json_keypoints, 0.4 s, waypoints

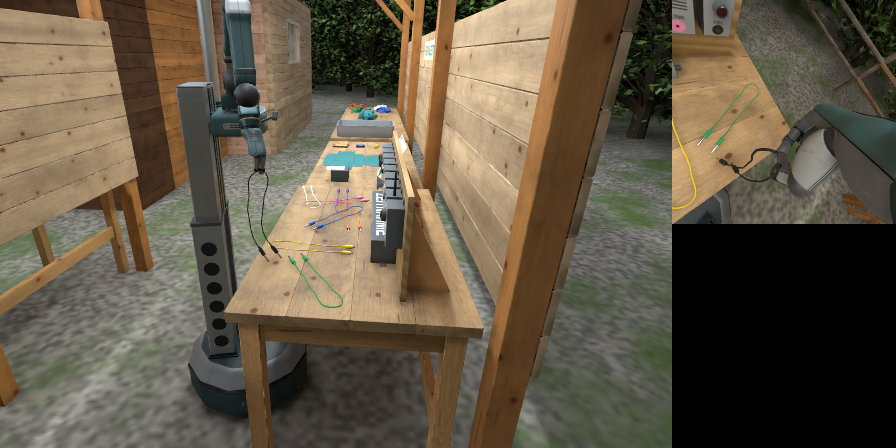R 131 -357 1167, -4 24 -97, 15 -96 -24, 0, tips 17 36 107, 20 49 108, 7 45 63. Base. Camera 199 -1582 1509, 13 91 -39, 99 -14 1
{"arm": {"points": [135.6, -385.6, 1283.4, 129.9, -347.4, 1169.3, 132.8, -366.6, 1164.5], "thumb": [17.4, 36.2, 107.2], "index": [19.8, 49.1, 107.9], "middle": [6.6, 44.8, 63.0]}, "base": [0.0, 0.0, 0.000]}

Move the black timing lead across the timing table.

{"arm": {"points": [134.9, -390.9, 1282.4, 128.8, -353.2, 1168.2, 131.7, -372.6, 1163.4], "thumb": [18.7, 50.1, 99.2], "index": [21.6, 37.7, 99.9], "middle": [6.6, 44.0, 63.5]}, "base": [0.4, 0.0, 0.000]}
